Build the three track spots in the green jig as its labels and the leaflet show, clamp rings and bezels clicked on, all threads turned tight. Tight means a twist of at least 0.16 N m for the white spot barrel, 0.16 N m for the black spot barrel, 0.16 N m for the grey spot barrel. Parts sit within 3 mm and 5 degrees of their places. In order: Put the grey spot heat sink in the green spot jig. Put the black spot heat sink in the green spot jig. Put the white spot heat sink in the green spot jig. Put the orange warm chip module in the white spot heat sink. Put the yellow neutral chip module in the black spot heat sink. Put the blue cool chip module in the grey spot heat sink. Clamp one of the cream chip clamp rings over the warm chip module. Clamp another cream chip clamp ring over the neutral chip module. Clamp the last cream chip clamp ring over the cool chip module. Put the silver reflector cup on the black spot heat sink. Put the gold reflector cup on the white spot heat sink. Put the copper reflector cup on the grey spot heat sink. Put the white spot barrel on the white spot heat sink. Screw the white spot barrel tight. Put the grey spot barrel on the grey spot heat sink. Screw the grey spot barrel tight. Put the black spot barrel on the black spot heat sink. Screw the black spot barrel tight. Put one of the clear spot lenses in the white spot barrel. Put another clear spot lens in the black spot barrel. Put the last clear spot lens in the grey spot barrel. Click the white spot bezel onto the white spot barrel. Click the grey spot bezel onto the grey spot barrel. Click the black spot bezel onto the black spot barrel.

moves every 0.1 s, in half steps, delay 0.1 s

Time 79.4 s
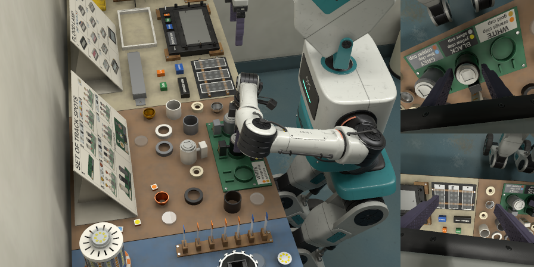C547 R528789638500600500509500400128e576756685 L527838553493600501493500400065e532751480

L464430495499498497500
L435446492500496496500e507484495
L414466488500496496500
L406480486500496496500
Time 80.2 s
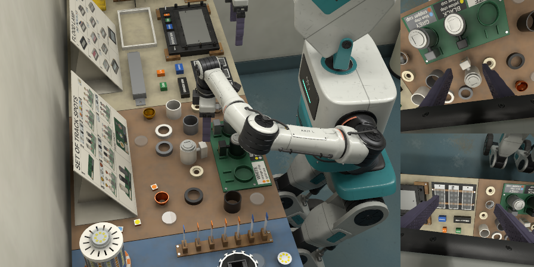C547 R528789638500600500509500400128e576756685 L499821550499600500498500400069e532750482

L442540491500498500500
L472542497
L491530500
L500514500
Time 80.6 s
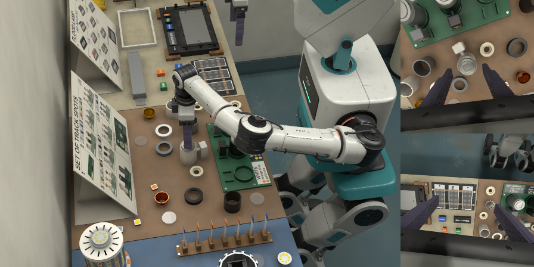C547 R528789638500600500509500400128e576756685 L486829548501600500500500400069e530757487

hold
hold
hold
L497520501
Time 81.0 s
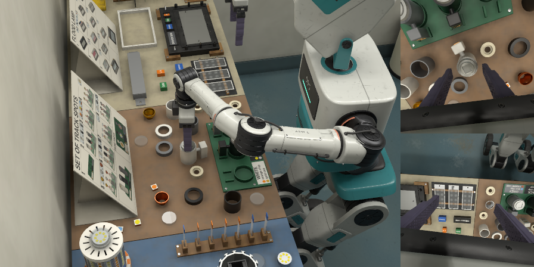C547 R528789638500600500509500400128e576756685 L486830548500600500500500400069e530757487

L497538501500502500500
L500546500
L502542501
L502534501
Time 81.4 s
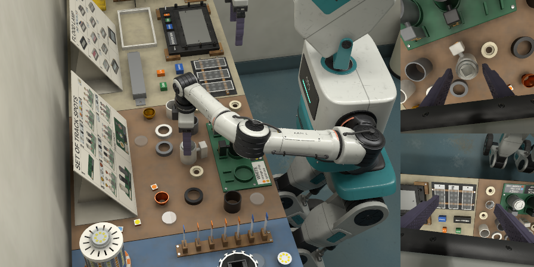C547 R528789638500600500509500400128e576756685 L486837548500600500499500400069e529761487

L500524500
L500514500
L500506500
L500502500
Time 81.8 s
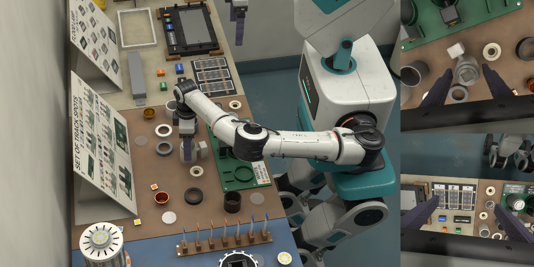C547 R528789638500600500509500400128e576756685 L486842548500600500499500400069e529764487

L500500500500500500476
L500500500
hold
hold
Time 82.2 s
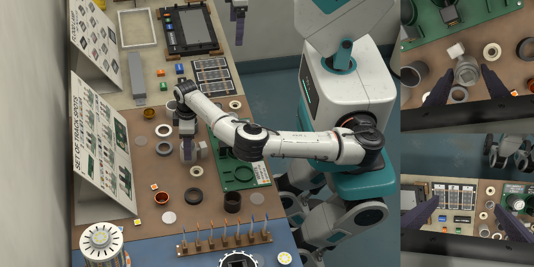C547 R528789638500600500509500400128e576756685 L486842548500600500499500400055e529764487

hold
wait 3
L500480500500496500500e502482501
L503458499500490500500
L514434494500472500500
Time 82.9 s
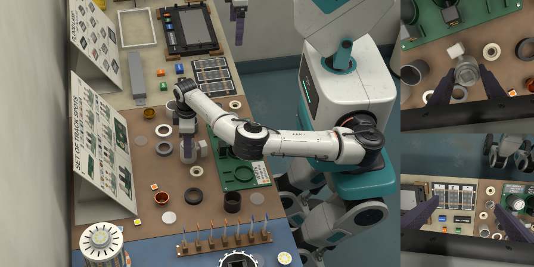C547 R528789638500600500509500400128e576756685 L486840548500600500501500400054e529763487

L526422489500454500500
L537430485500436500500
L545454482500424500500
L546474481501420498500
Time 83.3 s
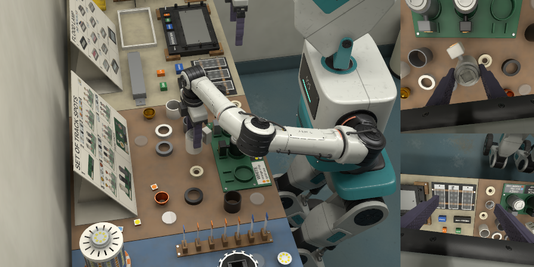C547 R528789638500600500509500400128e576756685 L492826545499600500539500408054e531753482

L543484481501420498500e516468472
L540492482501420498500e516468477
L539496484499418497500
L538500483501418498500
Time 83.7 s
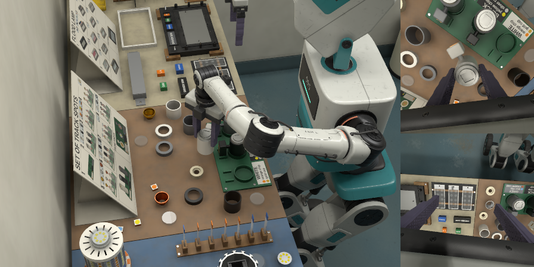C547 R528789639500600500509500400128e576756685 L502823541499600500584501447054e535746475

L537504485500420500500
L537504485500420500500
L537504485501418498500e517474484
L537504485501418498500e520470488
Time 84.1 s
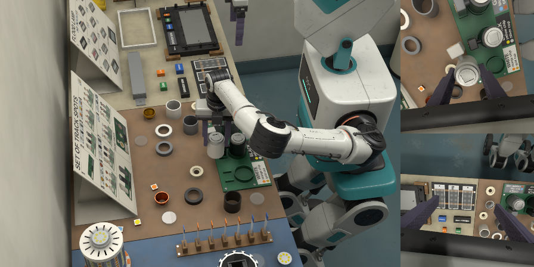C547 R528789638500600500509500400128e576756685 L510823538499600500600501505054e538741471

L537506485500420500500
L539506484500420500500
L540508482500418500500
L543510481500418500500
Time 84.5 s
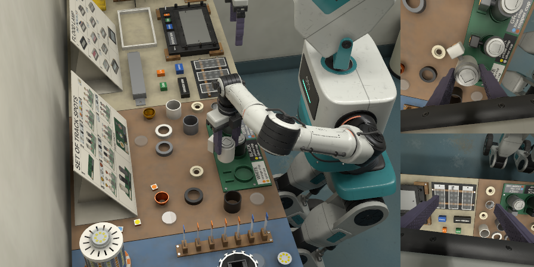C547 R528789638500600500509500400128e576756685 L519825534499600500574500567054e543734467

L546512481500420500500e524468492
L551516479501422498500e525468495
L551522479501428498500
L535530484500454500500
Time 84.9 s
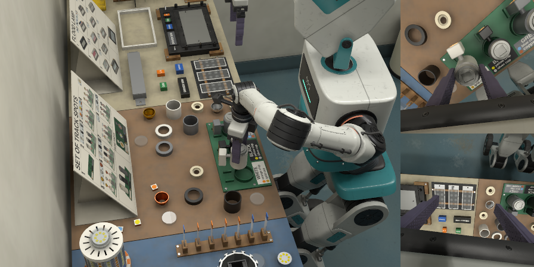C547 R528789638500600500509500400128e576756685 L529829530500600500531500595054e547729466

L515532492498480499500
L505522498
hold
hold
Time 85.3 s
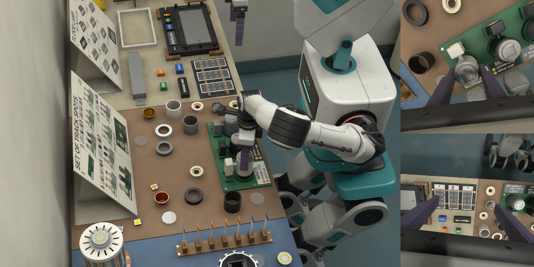C547 R528789638500600500509500400128e576756685 L532834529500600500516500599054e548728466

hold
L502508501
L502518501
L503522499
L500520500502500501500
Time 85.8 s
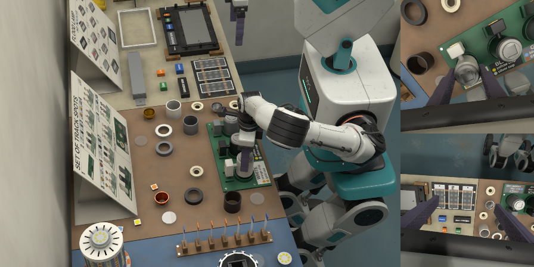C547 R528789638500600500509500400128e576756685 L532836529500600500517500599054e547729467

L500516500
L500510500
L500506500
L500504500
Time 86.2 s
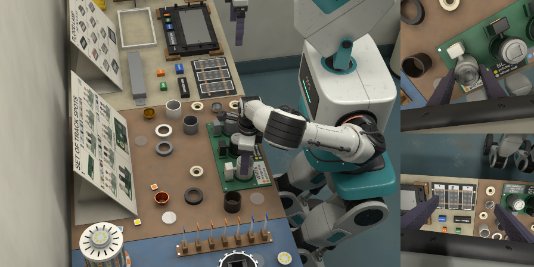C547 R528789638500600500509500400128e576756685 L532840529500600500517500599054e545730468

L500502500
hold
L500500500
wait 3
L500502500500500500511
hold
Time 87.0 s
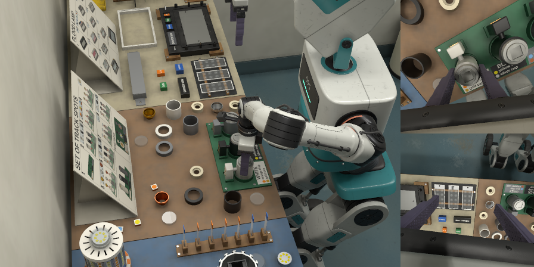C547 R528789638500600500509500400128e576756685 L532840529500600500517500599054e545731468

hold
hold
hold
hold
L500488500
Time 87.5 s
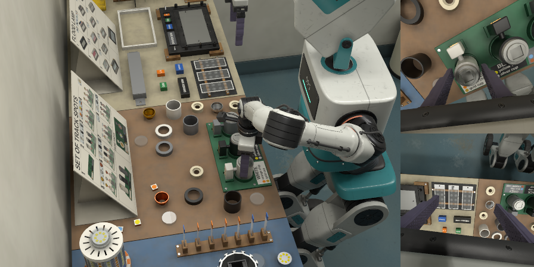C547 R528789638500600500509500400128e576756685 L532841529500600500517500599065e545731468

L500468500
L494444499500506500468
L481424497500514500500
L458432494498532499500
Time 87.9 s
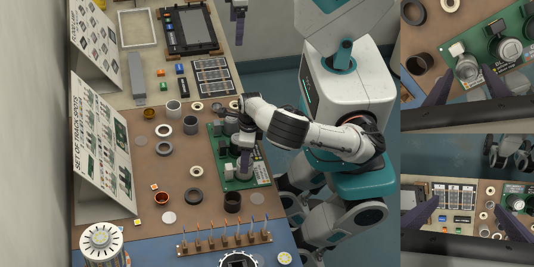C547 R528789638500600500509500400128e576756685 L531832529500600500520500598065e549728464

L428462488498556499500
L412490484499574497500e475540492
L413508485499582497500e470544502
L420516489498584499500e469544509
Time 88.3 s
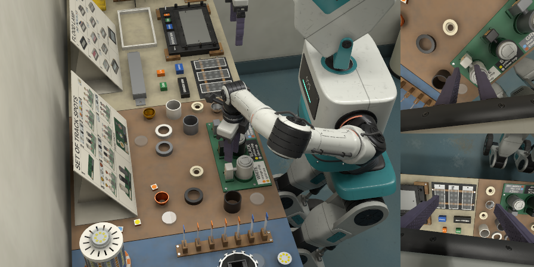C547 R528789638500600500509500400128e576756685 L518824526501600500553500585033e547732462

L425520489497584501500e471542512
L428520488497584501500
L430520487497584501500
L430520487497584501500
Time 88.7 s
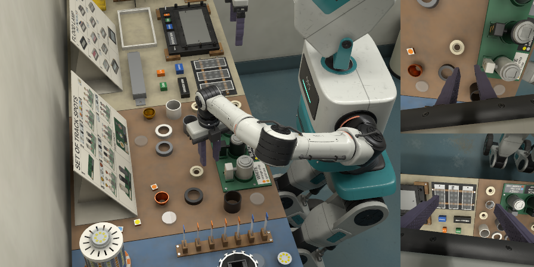C547 R528789638500600500509500400128e576756685 L502828524502600498593499537033e540742464

L429518489497584501500
L428520488496584503500
L425520489498584504500
L423522488498584504500e480532530
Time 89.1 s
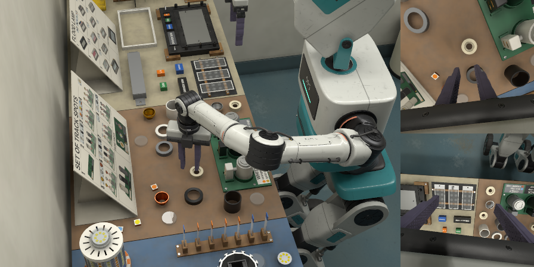C547 R528789638500600500509500400128e576756685 L486832521499600495597499475033e535751469

L417526487498584504500e482532536
L412530487498580504500
L410538488498572504500
L429542491498552504500
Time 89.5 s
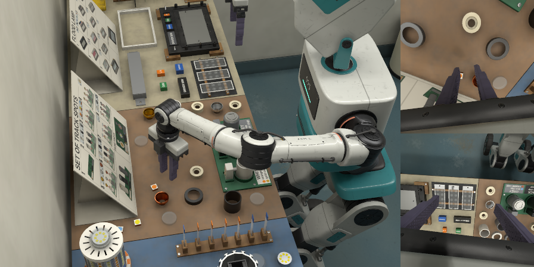C547 R528789638500600500509500400128e576756685 L469838518496600496565500424033e531759476

L460542495498526504500
L483530498501510503500
L496514500
hold
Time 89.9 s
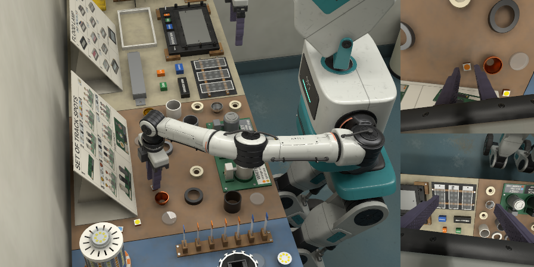C547 R528789638500600500509500400128e576756685 L459846517494600497544500410033e529768485

hold
hold
L500510500
L500520500
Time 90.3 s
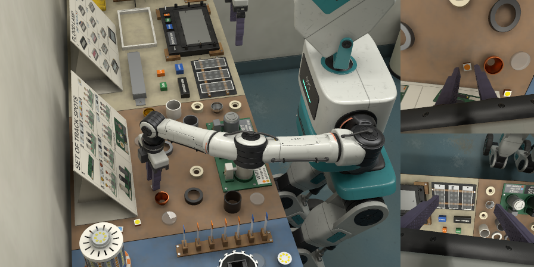C547 R528789638500600500509500400128e576756685 L459847517494600497544500410033e529768484

L500524500
L500520500
L500514500
L500508500
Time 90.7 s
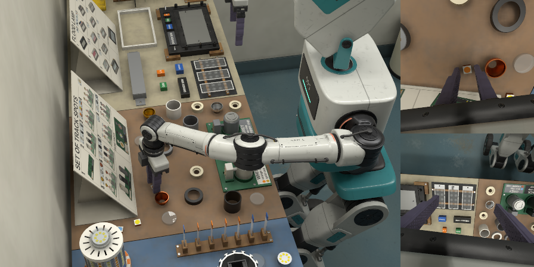C547 R528789638500600500509500400128e576756685 L459851517494600497544500410033e529771485

hold
hold
L500500500499500502480
hold
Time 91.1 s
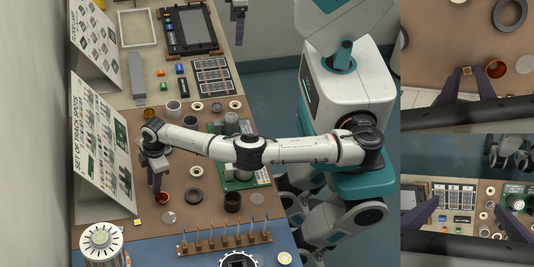C547 R528789638500600500509500400128e576756685 L459852517494600497544500410033e529771485

hold
hold
hold
hold
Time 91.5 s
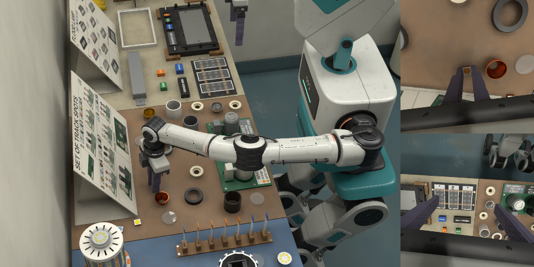C547 R528789638500600500509500400128e576756685 L458852517493600497544500410019e529771484

L500500500501500498494
hold
hold
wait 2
L506484501
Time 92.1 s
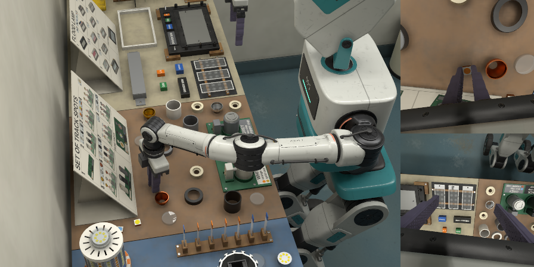C547 R528789638500600500509500400128e576756685 L458852517494600497544500410019e529771485

L516468504
L541458507499504502500
L569456510500506500500
L588458513501508498500
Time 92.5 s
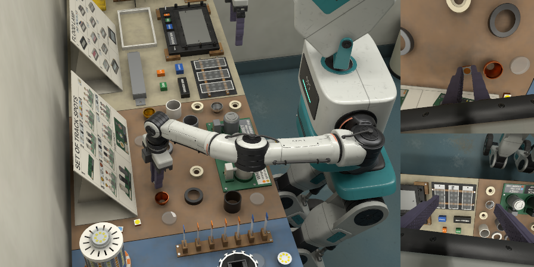C547 R528789639500600500509500400128e576756685 L463847518493600497542500409019e530766479

L594462514499510497500
L597466513499510497500
L598466514500512496500e524458461
L597466516500512496500
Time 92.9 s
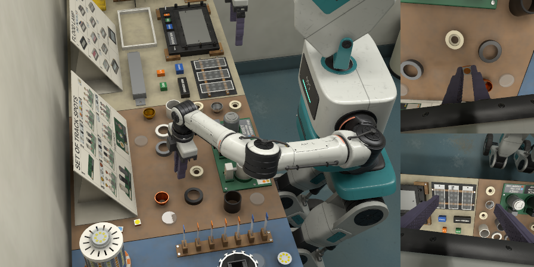C547 R528789638500600500509500400128e576756685 L482838521492600497536500407019e535756466

L597466516499512497500
L597468516499512497500
L597468516501514498500
L597468516501512498500e522470484
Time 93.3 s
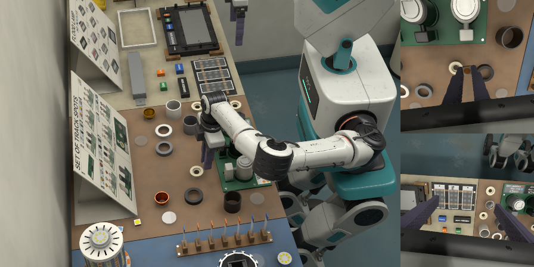C547 R528789638500600500509500400128e576756685 L503831524492600498527500404019e540748459

L597470516499510497500e518468491
L595478517499510497500e513472500
L587488515499508497500
L555508510
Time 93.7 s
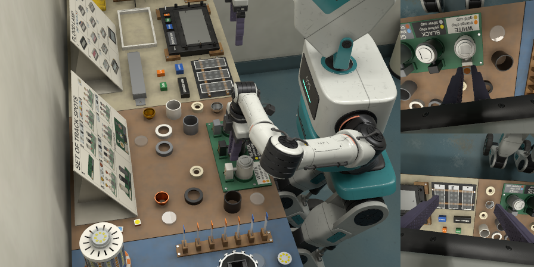C547 R528789638500600500509500400128e576756685 L524825528492600498519500402019e544741457

L522524505
L506522501
hold
hold
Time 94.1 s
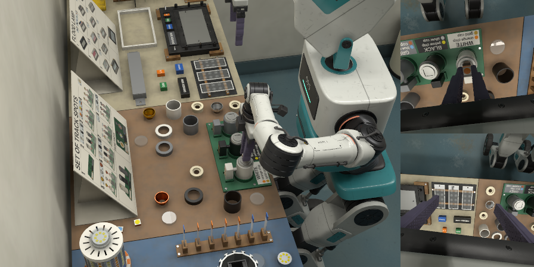C547 R528789638500600500509500400128e576756685 L532828529493600498518500402019e543742458

hold
L499508502502502501500
L499516502
L500516500500502500500
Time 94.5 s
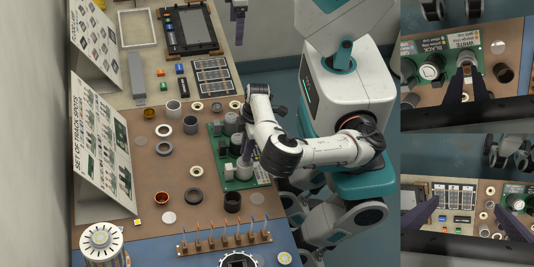C547 R528789638500600500509500400128e576756685 L532828529493600499517500401019e543742457

L500514500
L500510500
L500506500
hold
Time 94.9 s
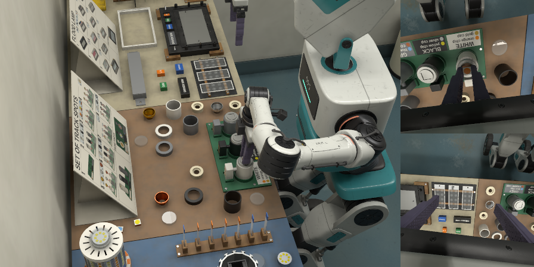C547 R528789638500600500509500400128e576756685 L532832529493600499516500401019e542744458

hold
L500502500501500498511
hold
L500502500500500500500
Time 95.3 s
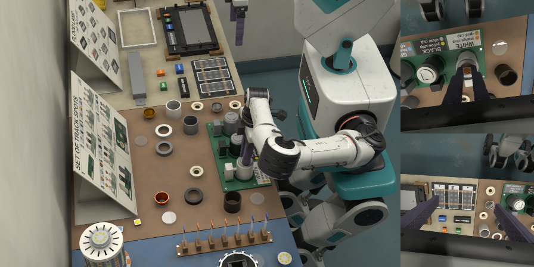C547 R528789638500600500509500400128e576756685 L532832529493600499516500401019e542744458

hold
L500500500
hold
L498490499500500500497
L495472497
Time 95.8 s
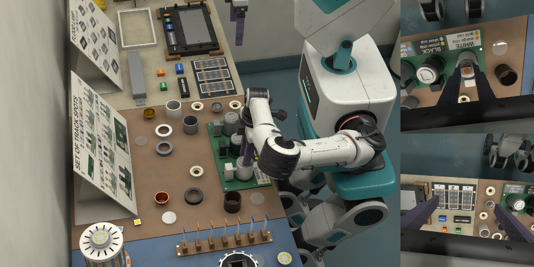C547 R528789638500600500509500400128e576756685 L532832529493600499516500401030e542744458

L471464486
L438472468499498502500e516496472
L412488453e514506471
L405502449500498504500
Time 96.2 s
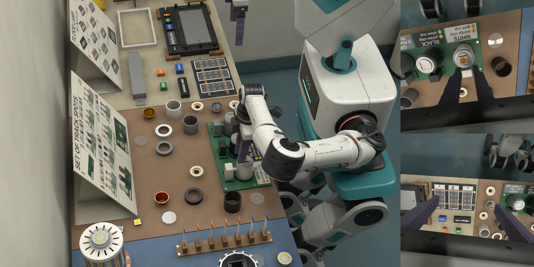C547 R528789638500600500509500400128e576756685 L522825524492600499517500401027e545743453

L404514447499498506500
L402518446499496506500
L401520448499496506500
L401522448498496508500e493516501
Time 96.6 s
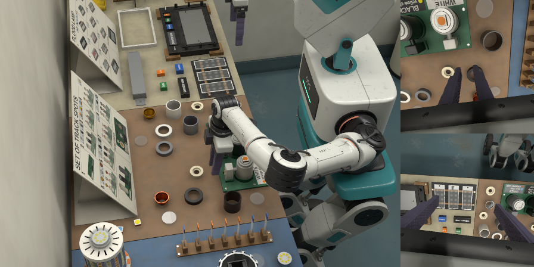C547 R528789638500600500509500400128e576756685 L504828514490599499518501402027e546748450

L401522448496496507500
L400520449498498508500
L403520448498498508500
L403520448498496508500
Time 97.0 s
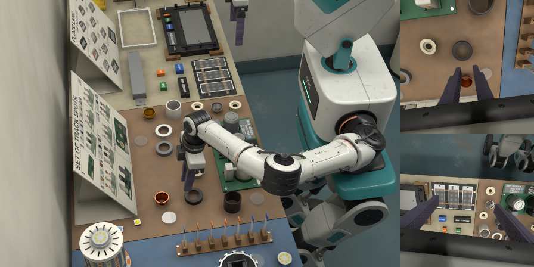C547 R528789639500600500509500400128e576756685 L483832503486599497521500402027e543752451

L400520449498496508500
L399524451
L403528453499498506500
L408532456499498506500
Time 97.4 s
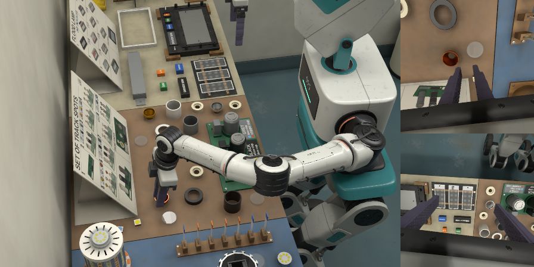C547 R528789638500600500509500400128e576756685 L462837491483598496523500403027e538760457

L429536464497498505500
L460540482
L484532496
hold
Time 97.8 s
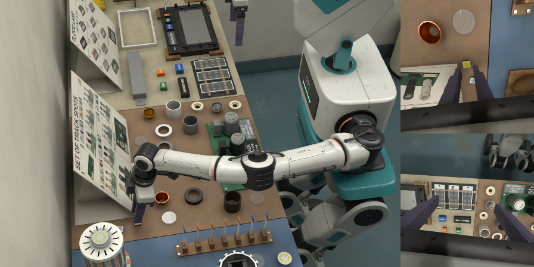C547 R528789638500600500509500400128e576756685 L447845483481598495524500403027e532769467

hold
hold
hold
L500510500
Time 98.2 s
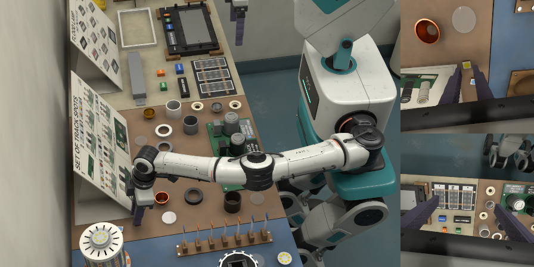C547 R528789638500600500509500400128e576756685 L447846483480598495524500403027e532770468

L499520502
L499524502
L499520502
L501516503
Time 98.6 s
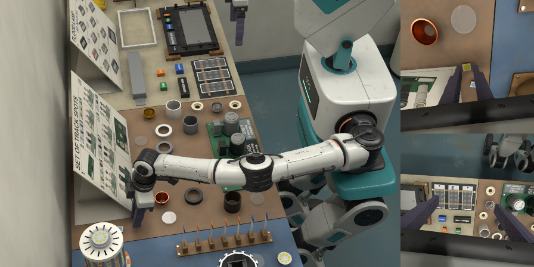C547 R528789638500600500509500400128e576756685 L447850483480598495524500403026e532771468

L499510502
hold
hold
hold
L499500502502500501487
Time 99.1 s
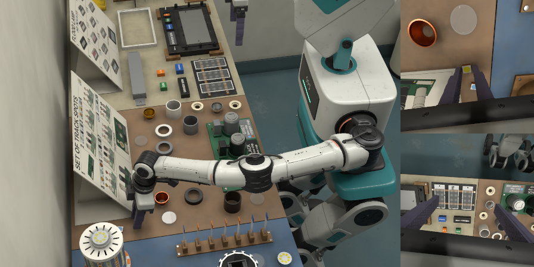C547 R528789638500600500509500400128e576756685 L447852483480598495524500403026e532773468

hold
L500500500
hold
hold
hold
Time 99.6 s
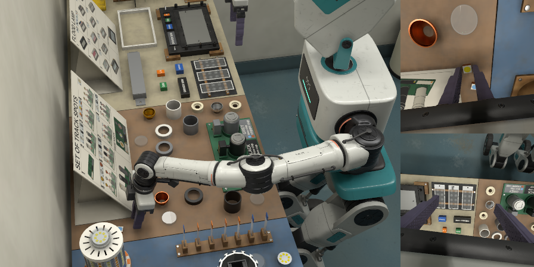C547 R528789638500600500509500400128e576756685 L447852483479598495524500403026e532772468

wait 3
L500500500500500500494
hold
hold
L502480501
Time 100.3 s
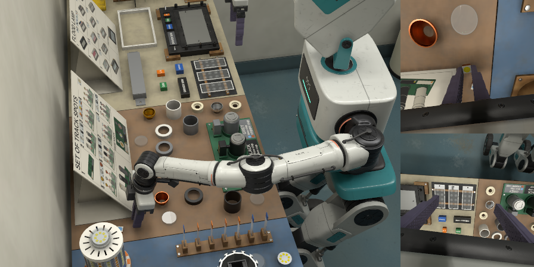C547 R528789638500600500509500400128e576756685 L446852483479598496524501403019e532772468

L508458506
L528440523
L552438544e519442463
L569446559498502499500e522442466
